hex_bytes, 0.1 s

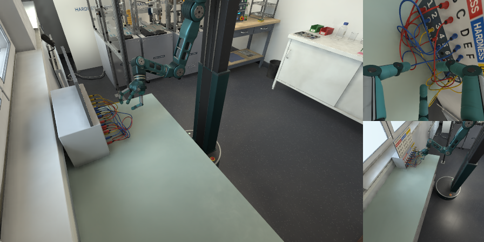R -297 657 916, -54 76 -38, -81 -34 48, 60, tips 0 -38 145, 33 19 145, -34 19 145. Base. Camera 792, 1 64 76, 100 -2 0

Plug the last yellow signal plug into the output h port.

7FD6A97DC8177FB7E697C800800800800800800800800800800800800
